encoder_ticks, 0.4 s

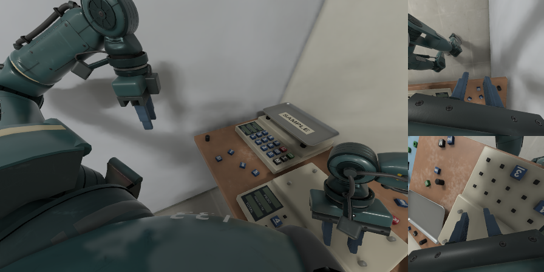R joints 108 30 -121 118 -73 90 -107, 315 -186 103, -28 -40 -88, -17 92 -36, 32. L joints 104 85 -68 134 118 -113 3, 259 320 279, -1 -1 -100, 80 60 -2, 32. Torso joints 386. Base. Camera 98 45 498, 60 39 -70, 55 -84 0
3277,2388,669,3387,1221,3069,827,32,3226,3013,1273,3577,3393,758,2081,32,386,0,0,2048

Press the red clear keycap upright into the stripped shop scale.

3320,2467,609,3310,1178,3050,1030,32,3226,3014,1272,3577,3392,759,2080,32,386,0,0,2048
